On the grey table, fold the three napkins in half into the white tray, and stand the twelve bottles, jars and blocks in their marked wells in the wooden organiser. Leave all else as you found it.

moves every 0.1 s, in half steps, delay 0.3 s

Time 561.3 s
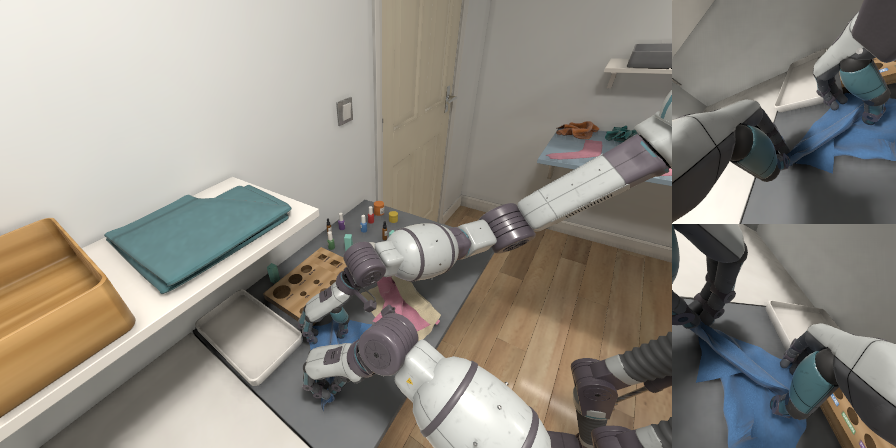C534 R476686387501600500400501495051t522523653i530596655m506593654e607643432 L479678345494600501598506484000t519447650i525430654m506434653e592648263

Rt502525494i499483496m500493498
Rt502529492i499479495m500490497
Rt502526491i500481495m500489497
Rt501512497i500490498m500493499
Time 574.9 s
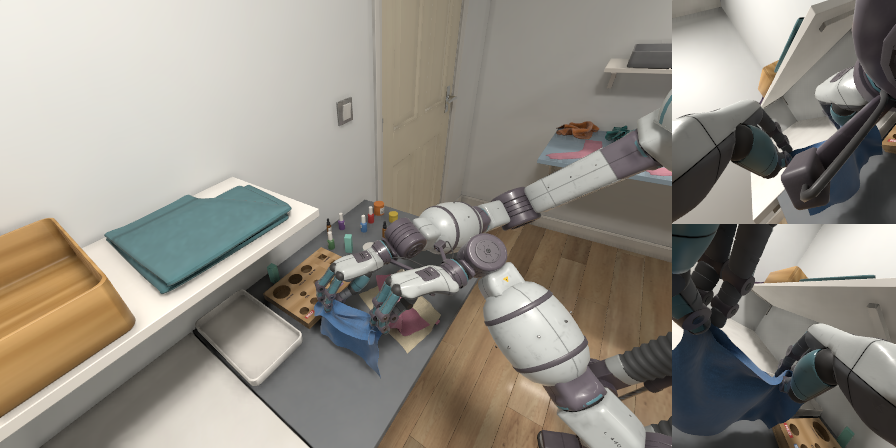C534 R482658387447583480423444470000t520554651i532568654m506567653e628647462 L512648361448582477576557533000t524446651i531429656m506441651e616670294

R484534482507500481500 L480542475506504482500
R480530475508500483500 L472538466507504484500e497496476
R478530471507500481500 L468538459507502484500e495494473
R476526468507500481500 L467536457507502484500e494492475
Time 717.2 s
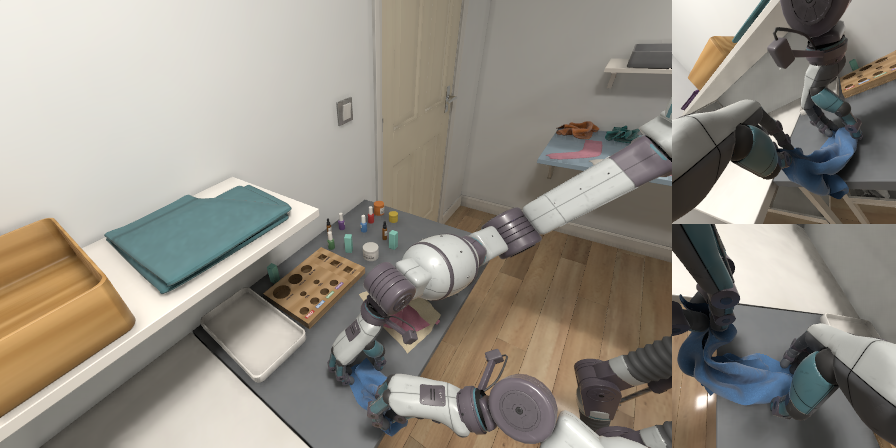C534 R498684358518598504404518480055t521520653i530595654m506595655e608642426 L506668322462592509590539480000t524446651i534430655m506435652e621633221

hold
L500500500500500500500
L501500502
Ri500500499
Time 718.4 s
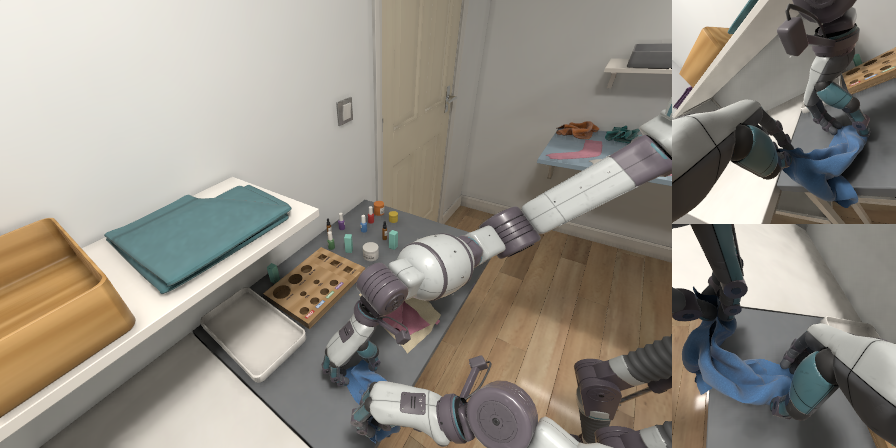C534 R493684358518598504405518477054t521520653i530594654m506595654e604639423 L502668321464593509590537479000t524446651i534430655m506435652e619632221

R472502496499496503500
R473502498499494503500
R473500498500494500500
R470500497500494500500
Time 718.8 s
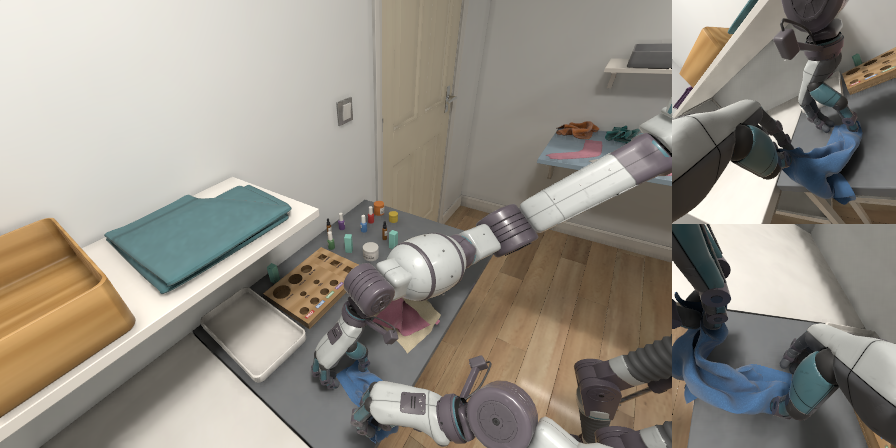C534 R487684357518598505405519473054t521520653i530595655m506596654e600635420 L502668321464593508590537479000t524446651i534430655m506435652e619632221

R472502496
R473502498501496502500
R477502498501496502500
R487502498
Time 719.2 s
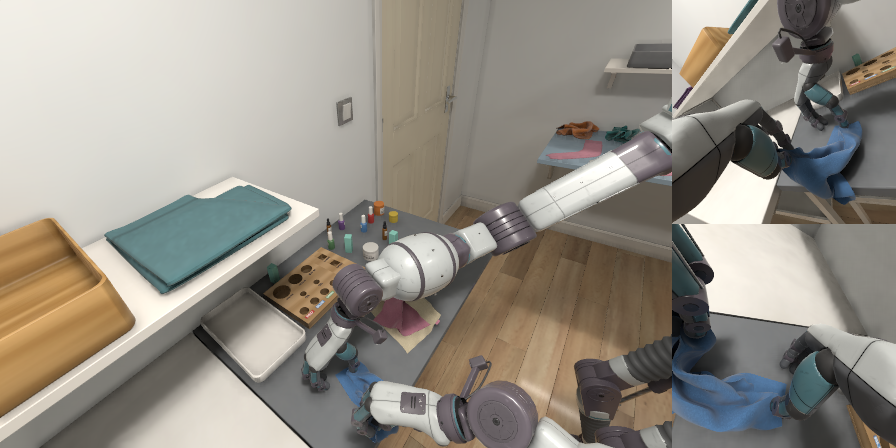C534 R481684357517598505407518469054t521520653i530594655m506596654e596630416 L502668321464593508590537479000t524446651i534430655m506435652e619632221

Ri499503500
R500500500500500500500
Ri499504500
R503498501500498500500
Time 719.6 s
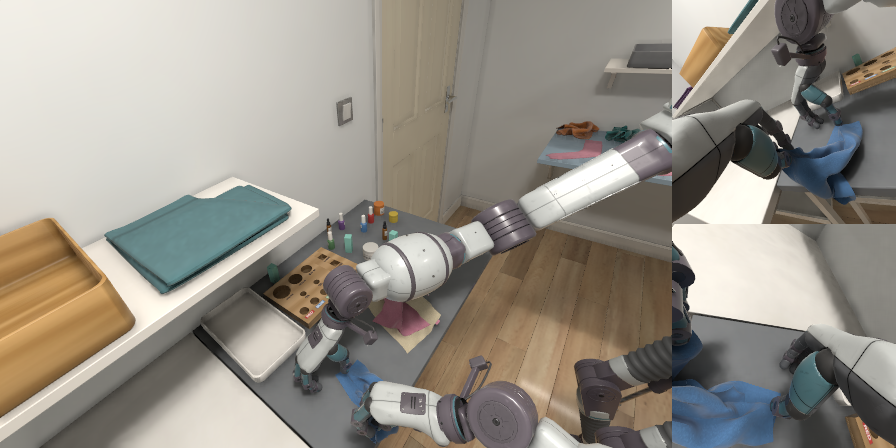C534 R477684356517598506407518467054t521520653i530594655m506596654e594628414 L502668321464593509590537479000t524446651i534430655m506435652e619632221

R507492500501496497500i500502500e497494514
R515484502502492496500i501500500e494488525
R524476504503488493500i501498500e493482535
R534480505503486493500e496484543
R542488503501484494500e502492546
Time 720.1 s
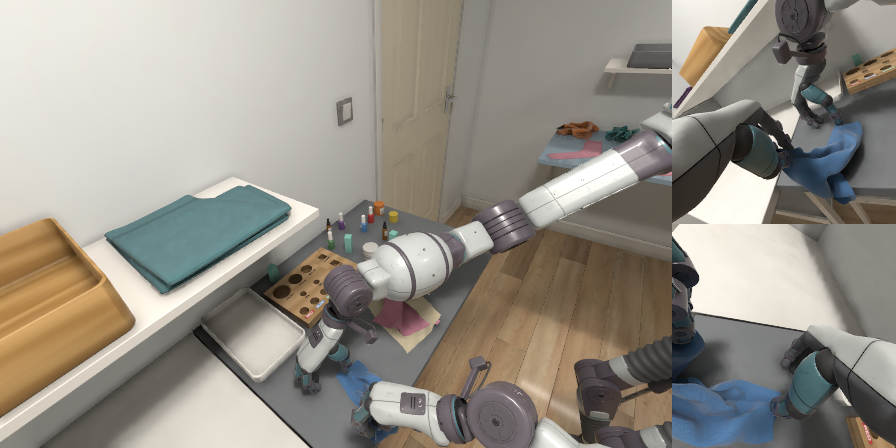C534 R479683356518598507408519465056t521520653i529597655m506596654e593627417 L502668321464593509590537479000t524446651i534430655m506435652e619632221

R544496503500484496500e511506540
R549498503500486496500
R545504500500488496500
R529506501501488497500
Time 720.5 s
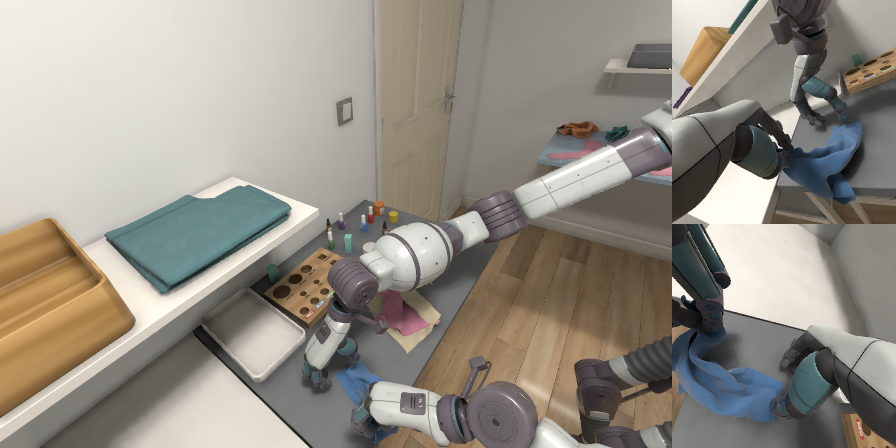C534 R486680357519597511413522456055t521520653i530596655m506596654e594625426 L502668321464593509590537479000t524446651i534430655m506435652e619632221

R514514500501492497500
R506520501
R501518502
hold
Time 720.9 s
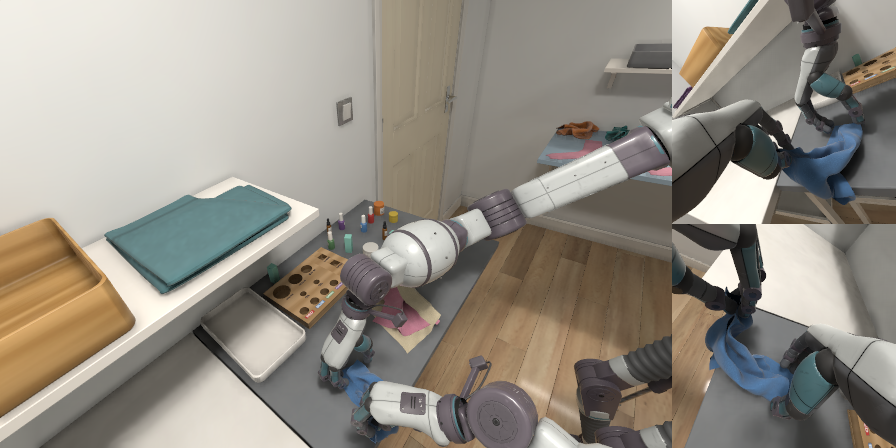C534 R494680358520597513418524448055t521520653i530596655m506596654e597628429 L502668321464593509590537479000t524446651i534430655m506435652e619632221

R500502500
hold
hold
hold
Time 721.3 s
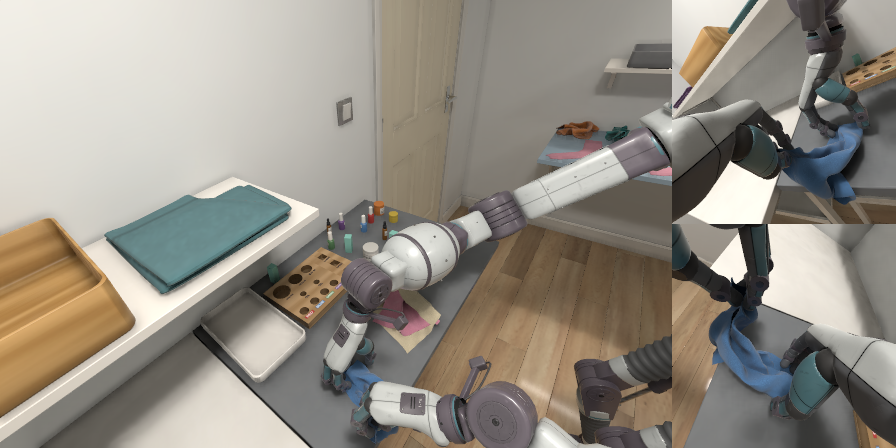C534 R494683358521597513418524448055t521520653i530596655m506596654e597629429 L502668321464593509590537479000t524446651i534430655m506435652e619632221

R498502501
hold
R500504500
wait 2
R501504502
hold
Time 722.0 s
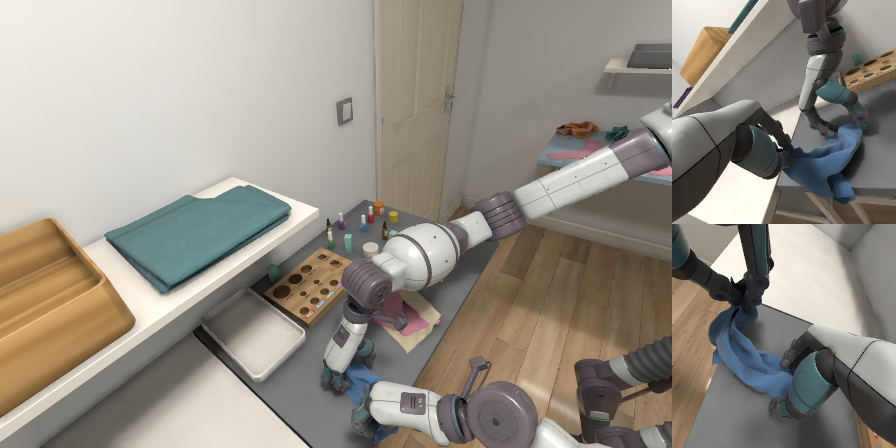C534 R494684358520597513418524448055t521520653i530595655m506596654e597629429 L502668321464593509590537479000t524446651i534430655m506435652e619632221

hold
Ri499501500 Lt502472487i495522490m500506497
Lt501478491i495518493m500504499
Lt500485494i495514495m500502500
R501506502 Lt500490496i496512496m501501500
Lt500492497i498511496m501500500
R499504503i500502500 Lt500494498i498510497
Lt500495499i498509498m500499501
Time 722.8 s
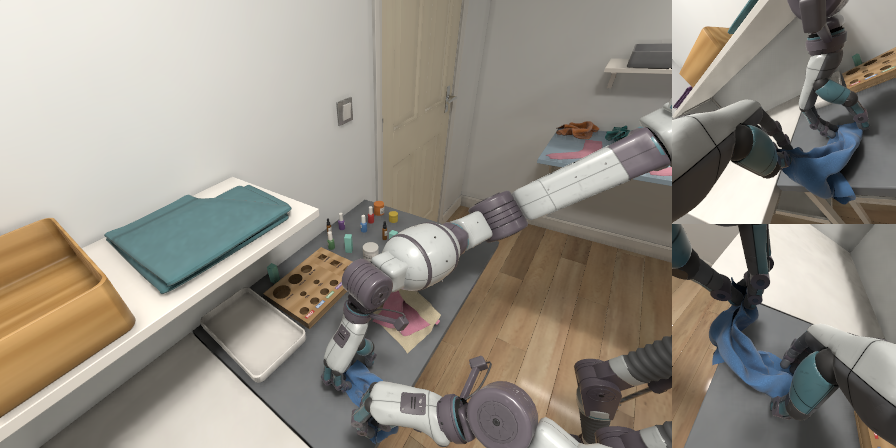C534 R494684358520597513418524448055t521520653i529595654m506596654e597630429 L502668321464593509590537479000t523445651i531428655m506435652e619632221

Lt500496499i499508498
R501506502 Lt500496499
L501498497t500496499
R501504502i500502501 L501492490
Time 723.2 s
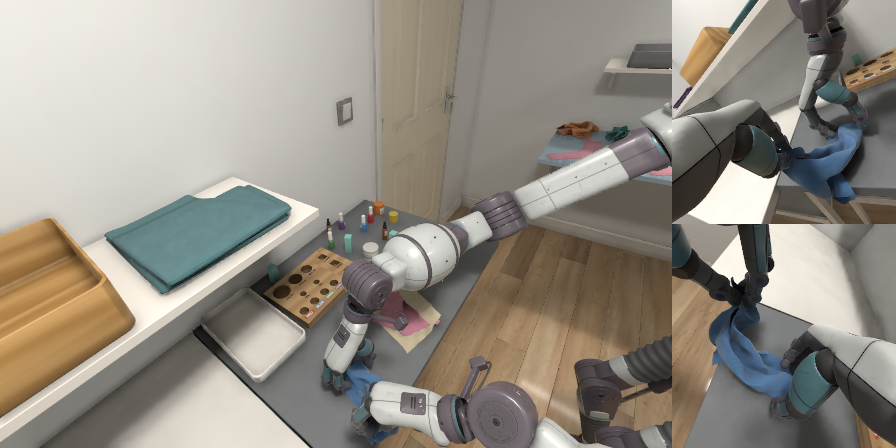C534 R494684358520597513418524448055t521520653i530595654m506596654e597630429 L502668321464593509590537479000t522447652i530429656m506433654e619632221

L502486485t500496499i499506498
L504484483
L505486485
L501492490
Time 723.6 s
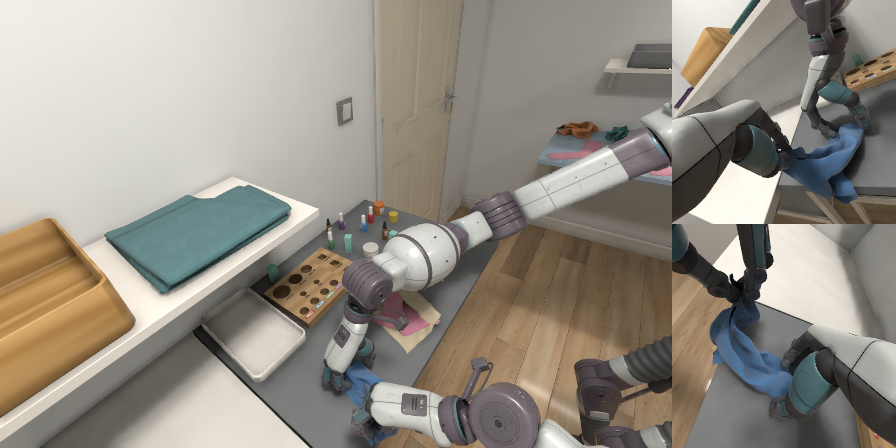C534 R494684358520597513418524448055t521520653i530595655m506596654e597630429 L502667319464593509590537479000t522447652i530429656m506433654e619630219

Ri501502500
Lt500497499
hold
R500506500
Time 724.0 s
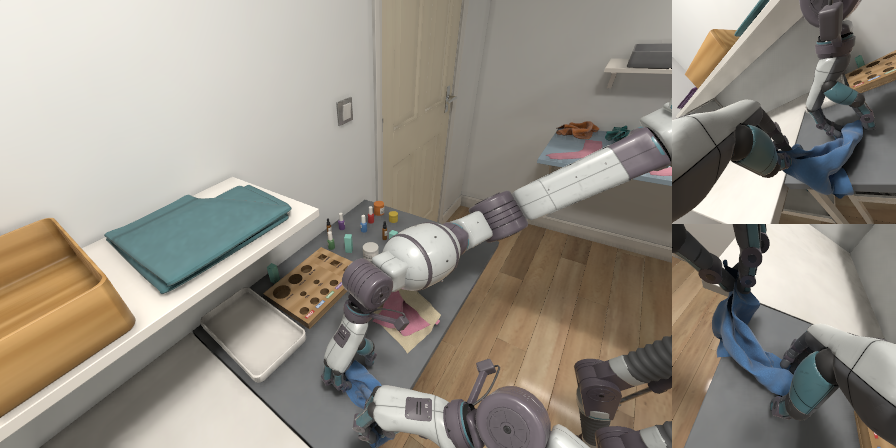C534 R494684358520597513418524448055t521520653i530595655m506596654e598630429 L503665317464593509590537479000t522447652i530429656m506433654e620628217

Ri500503500 L501496494
L504488488
R501504502 L504484483
L505484481
